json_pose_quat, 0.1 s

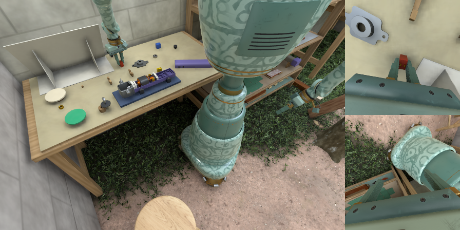R -23 -343 644, 11 44 -89, -53 78 32, 110. L 271 606 802, 0 0 -100, -60 80 0, 19. Base. Camera -665 310 1408, 64 -1 -77, -3 -100 -1
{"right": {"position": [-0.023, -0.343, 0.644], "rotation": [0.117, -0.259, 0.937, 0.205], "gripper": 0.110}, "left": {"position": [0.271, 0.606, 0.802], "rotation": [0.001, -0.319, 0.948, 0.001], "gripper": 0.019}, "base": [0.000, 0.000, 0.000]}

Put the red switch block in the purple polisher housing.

{"left": {"position": [0.271, 0.606, 0.810], "rotation": [0.002, -0.319, 0.948, 0.002], "gripper": 0.012}}
